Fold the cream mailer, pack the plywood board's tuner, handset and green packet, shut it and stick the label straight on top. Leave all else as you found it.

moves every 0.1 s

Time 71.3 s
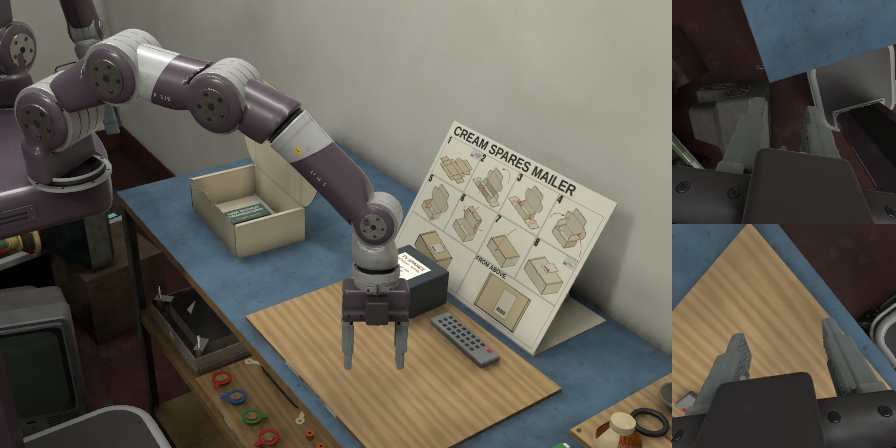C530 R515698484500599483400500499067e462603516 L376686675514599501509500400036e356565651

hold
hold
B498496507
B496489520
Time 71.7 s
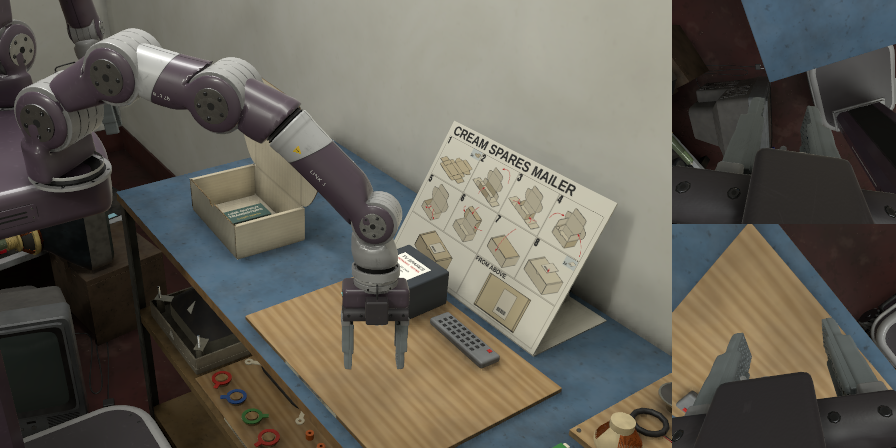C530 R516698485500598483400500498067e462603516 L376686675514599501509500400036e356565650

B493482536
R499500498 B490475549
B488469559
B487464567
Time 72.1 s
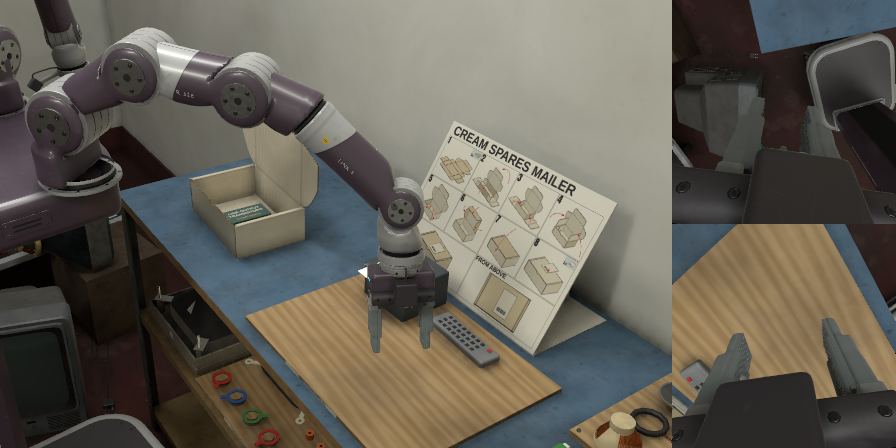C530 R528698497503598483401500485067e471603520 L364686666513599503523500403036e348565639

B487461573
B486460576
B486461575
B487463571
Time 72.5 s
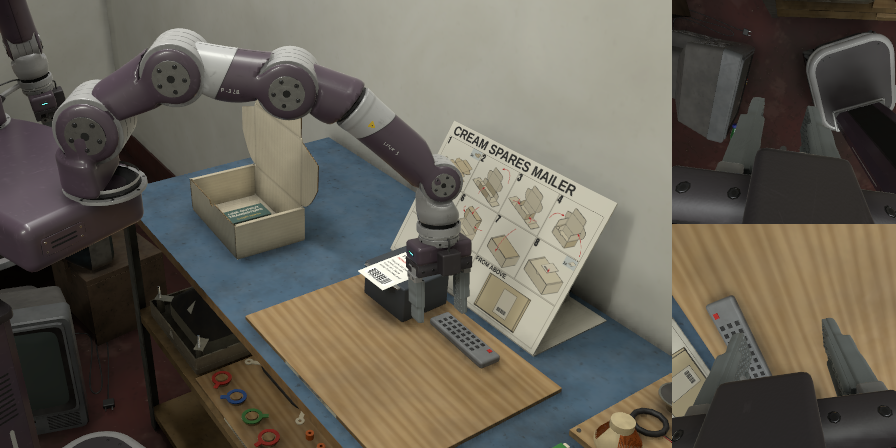C530 R546698519506599484407500464067e485603530 L349686649512599506543500410036e339565619

B489467563
B490472553
B492479541
B494486527
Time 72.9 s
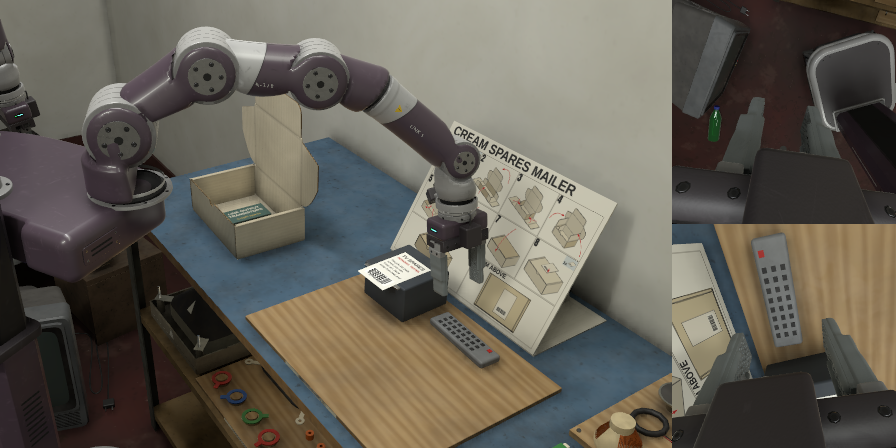C530 R556698538509599485414500450067e493603539 L340685634511599508557500418036e335565604

B497494513
hold
hold
hold
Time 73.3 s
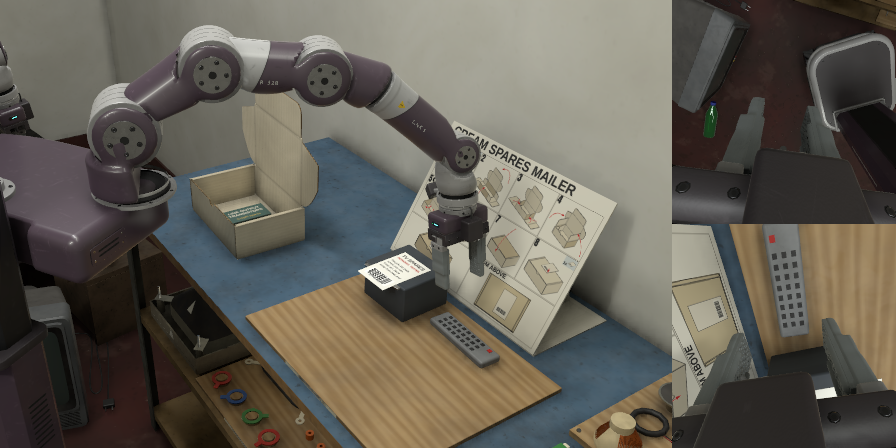C530 R556698541509598485415500448067e494603540 L339686633511599508559500419036e334565602

hold
hold
hold
hold
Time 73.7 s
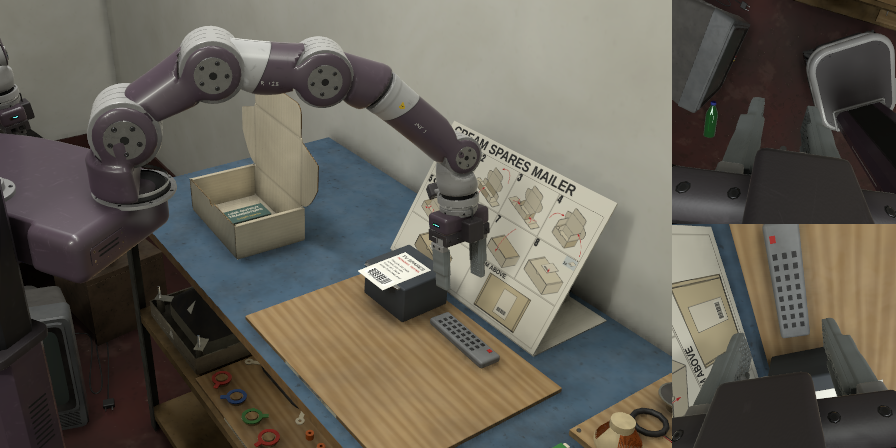C530 R557698541509599485415500448067e494603540 L339686633511599508559500419036e334565602

hold
R502511489500502500500
R505524478500504500500
R504533477500504500500
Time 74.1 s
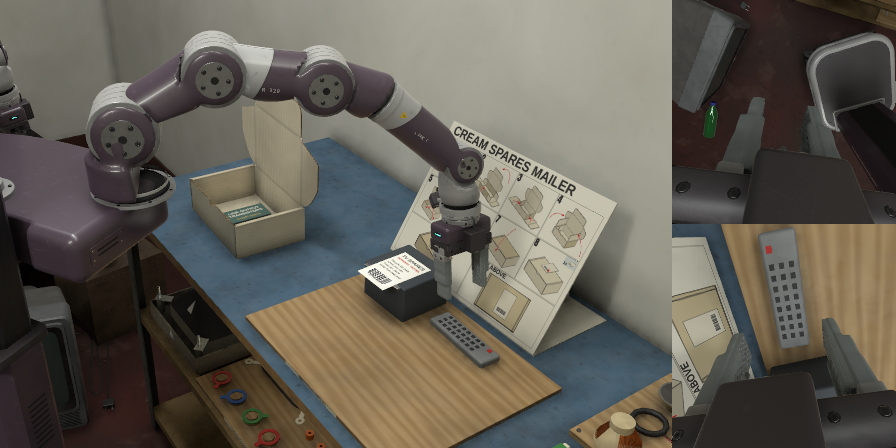C530 R558703537508599485413500450067e496608538 L339686633511599508559500419036e334565602

R503536484500503500500
R501538491500502499500
R499538496
R499529499
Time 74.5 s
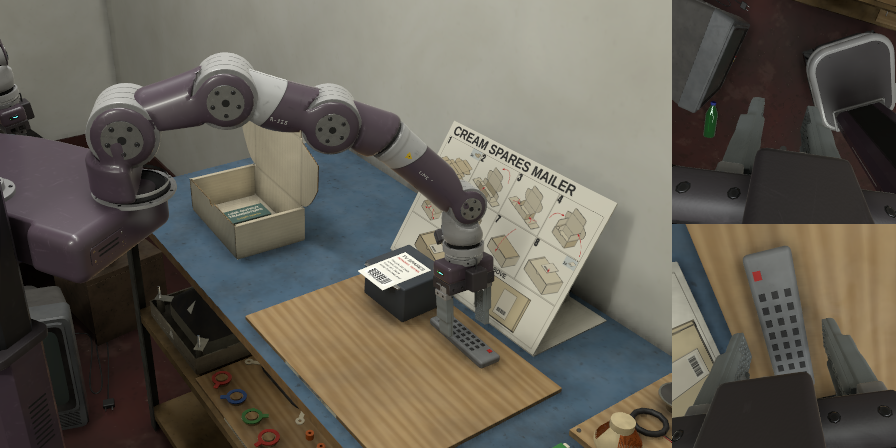C530 R559719532508599485412500453067e498622536 L339686633511599508559500419036e334565602

R499519500
R499508500
hold
hold
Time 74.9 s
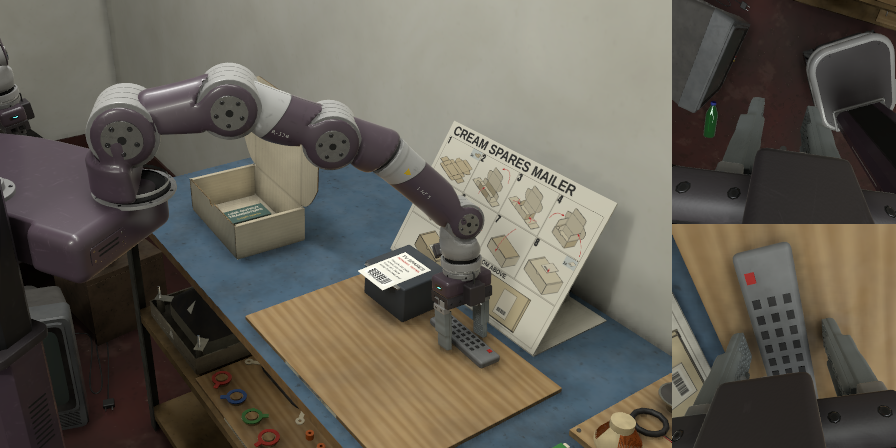C530 R559724532508599485412500453067e498627536 L339686633511599508559500419036e334565602

R499499500500500500460
R499499500500500500460
R499499500500500500460
R499498500500500500490
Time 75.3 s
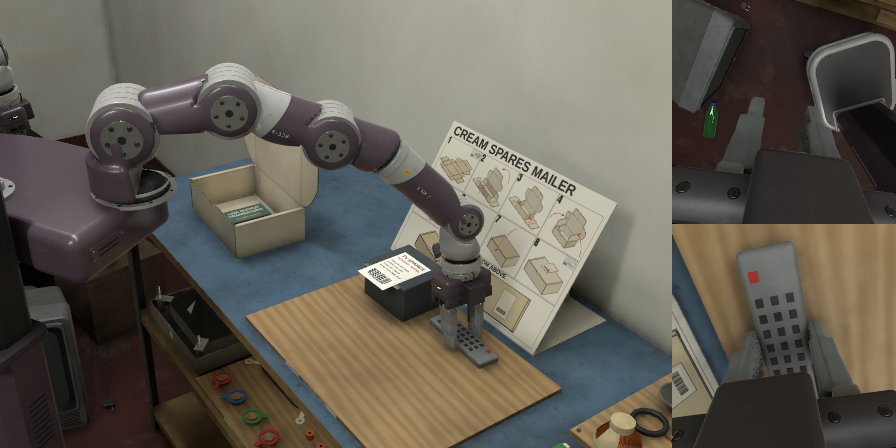C530 R559724532508599485412500453043e498627536 L339686633511599508559500419036e334565602

R499498500500500500490
R499498499500500500490
hold
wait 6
R498498500
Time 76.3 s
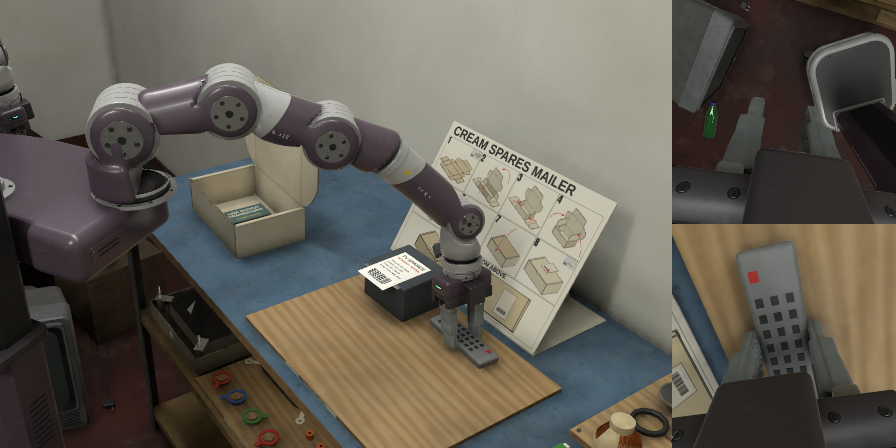C530 R559724532508599485412500453043e498627536 L339686633511599508559500419036e334565602

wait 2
R499498500
hold
R499494500
R499473500
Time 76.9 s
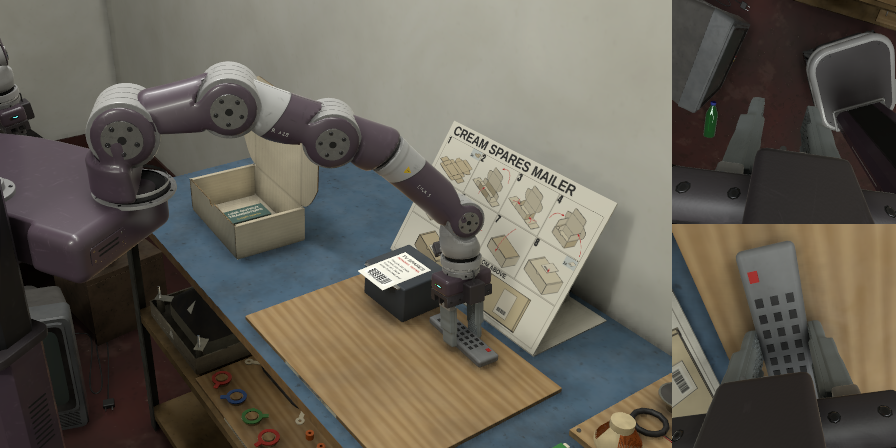C530 R558723532508599485412500453043e498626536 L339686633511599508559500419036e334565602

R498451501500499500500
R490440506500494501500
R479445512500487502500
R466461521500479504500
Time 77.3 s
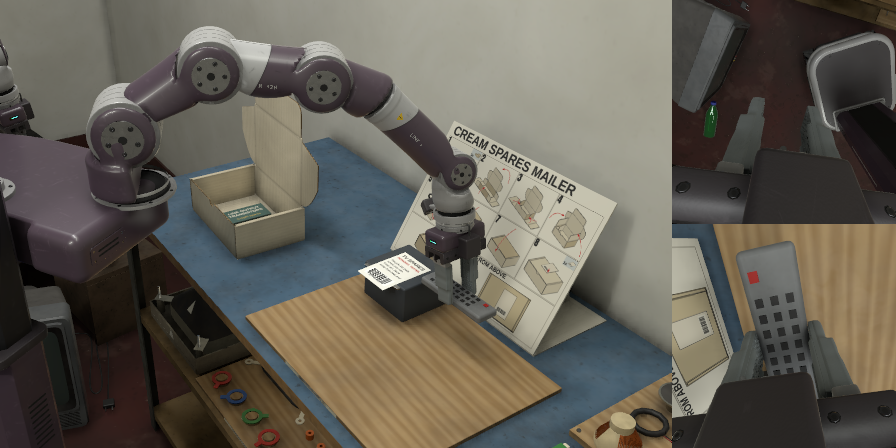C530 R553700536510599486419500442043e495604537 L339686633511599508559500419036e334565602

R455477529500471505500
R448488533500467505500
R446493533501466506500
R446496534501465506500
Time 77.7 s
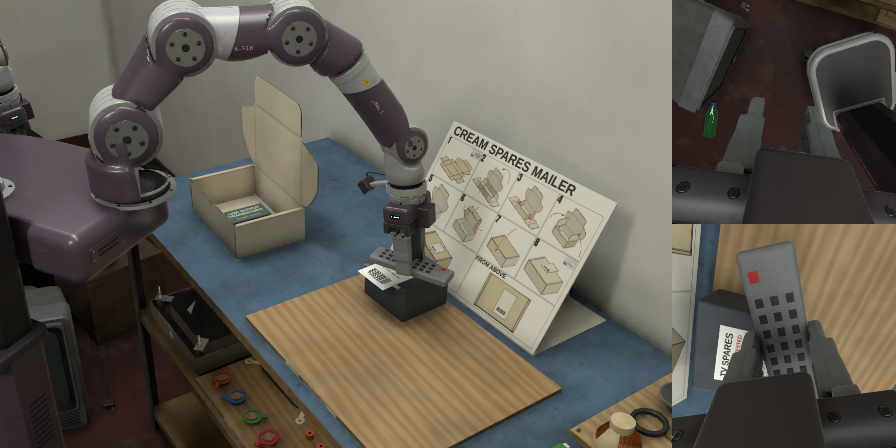C530 R533696550509599491455496411043e484588543 L339686633511599508559500419036e334565602

R446497534500465506500
R446497534500465506500
R446496534501466506500
R446496534501465506500
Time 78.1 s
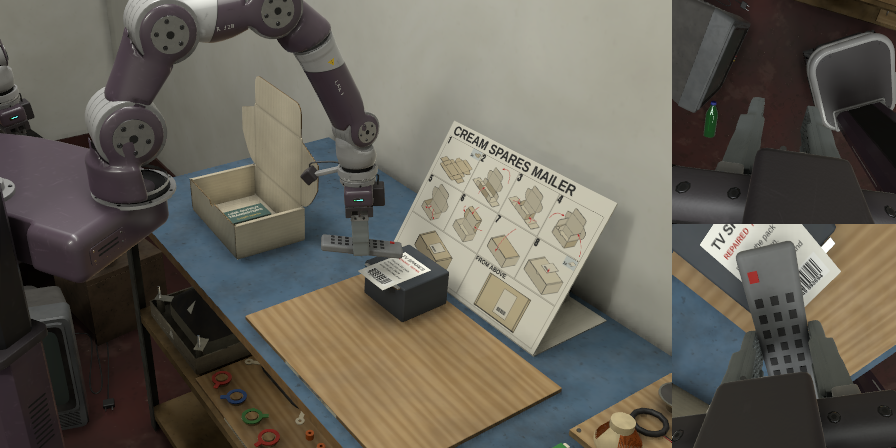C530 R511695565506600494504494400043e475581551 L339686633511599508559500419036e334565602

R446496534501465506500
R446497533501465506500
R447497534501465505500
R449498536501465505500
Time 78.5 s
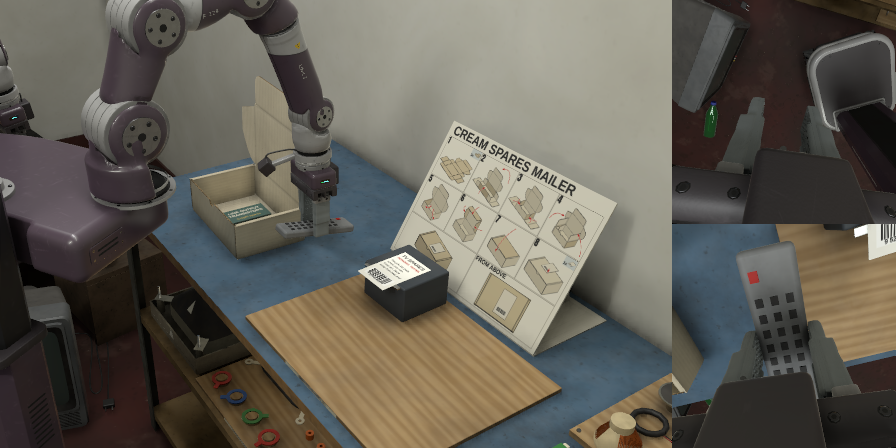C530 R489694580502600497553496415043e464576560 L339686633511599508559500419036e334565602

R452499538502465504500
R458501540503465503500
R463503543505465502500
R468505546506465502500
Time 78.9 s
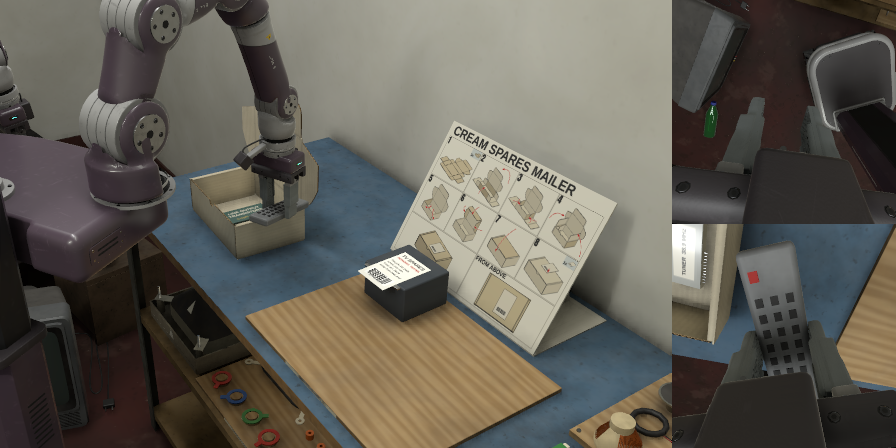C530 R473695598499600501587501452043e455576570 L339686633511599508559500419036e334565602

R471505548506465501500
R473506549506465500500
R473506550507464500500
R474506549507465500500
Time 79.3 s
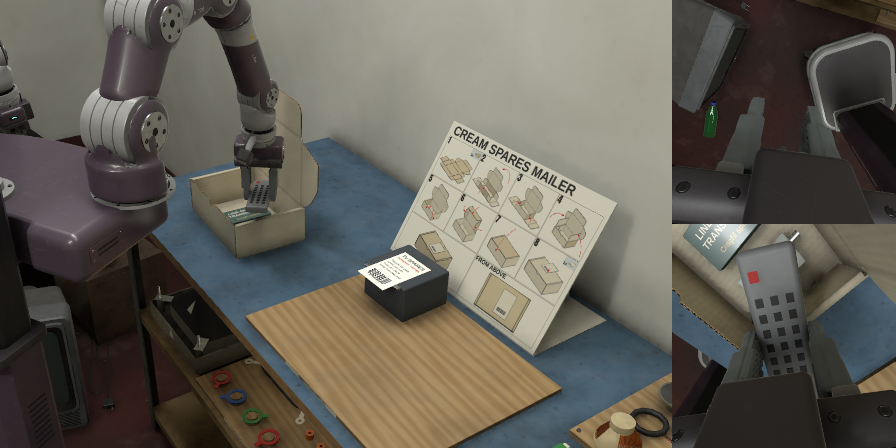C530 R462698619497600508600503501043e448581580 L339686633511599508559500419036e334565602

R473506549508465500500
R473506549508465500500
R475506546507467500500
R484503530505479500500
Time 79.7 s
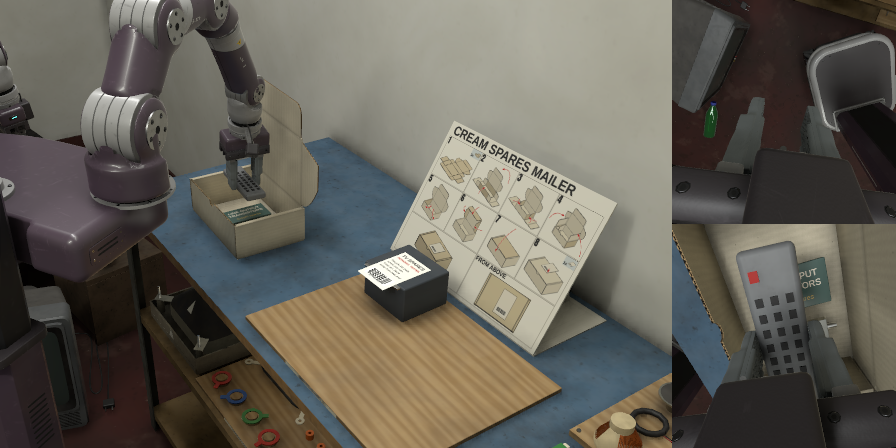C530 R452701639492599514589500546043e443590588 L339686633511599508559500419036e334565602

hold
hold
hold
hold
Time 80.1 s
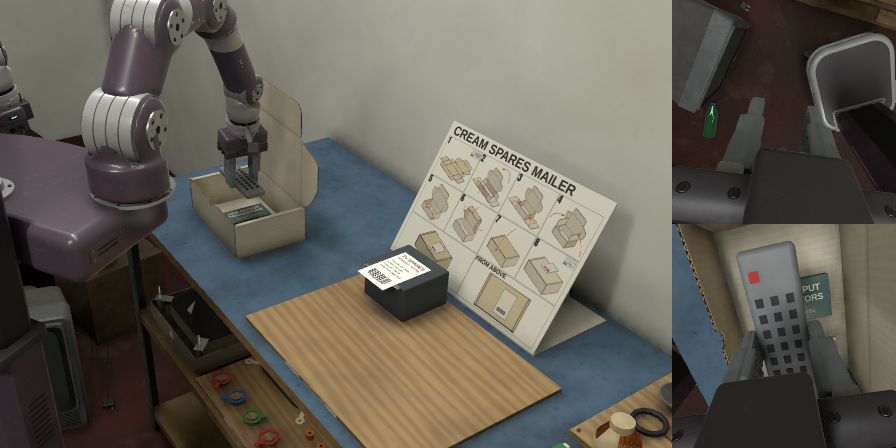C530 R451701640492598515587500549043e442591589 L339686633511599508559500419036e334565602

R500500500
R500509500
R501524500500499500500
R502536500
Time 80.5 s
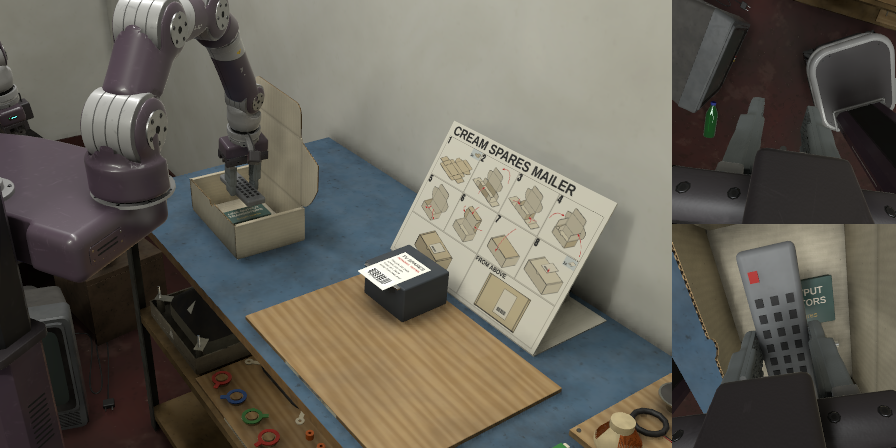C530 R451706640492599515587500549043e443595591 L339686633511599508559500419036e334565602

R502540500
R502535499500500500500
R501524499
R500512499501500500514
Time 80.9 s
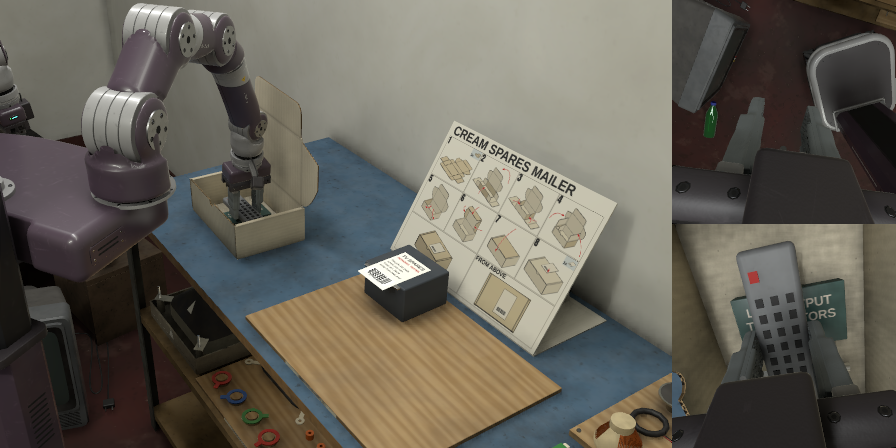C530 R452721640491599514587501550044e444607594 L339686633511599508559500419036e334565602

hold
hold
hold
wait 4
R501500499
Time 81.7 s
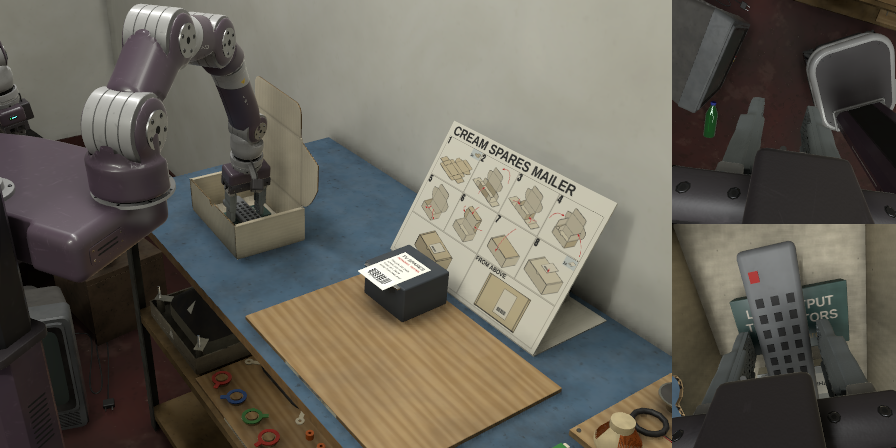C530 R452721640491598515587500550057e444608594 L339686633511599508559500419036e334565602

hold
hold
hold
R500475499
R501452497
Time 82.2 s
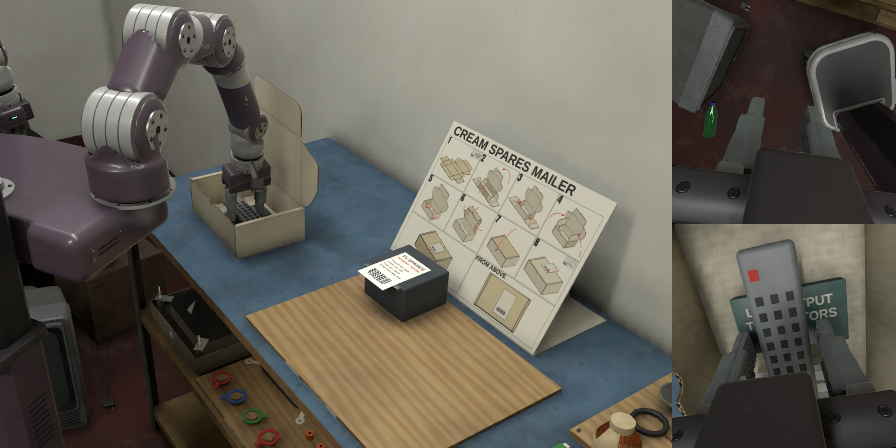C530 R452718640491598515587500550057e444605593 L339686633511599508559500419036e334565602

R505444488
R510451475499500500473
R516464463
R521477453
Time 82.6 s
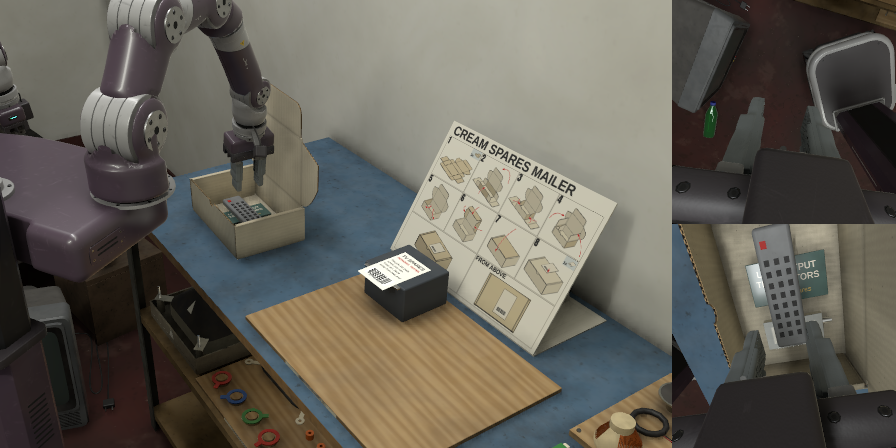C530 R456698631492598516587500550030e445586584 L338686633511599508559500419036e334565602

R523484447
R521487449
R513492467
R505497486
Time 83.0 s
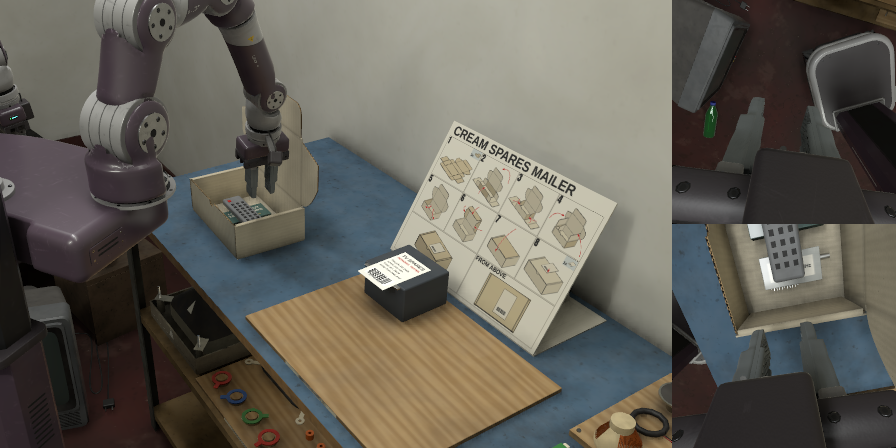C530 R464693613491598516587500550030e449578572 L339686633511599508559500419036e334565602

hold
hold
hold
B500504493
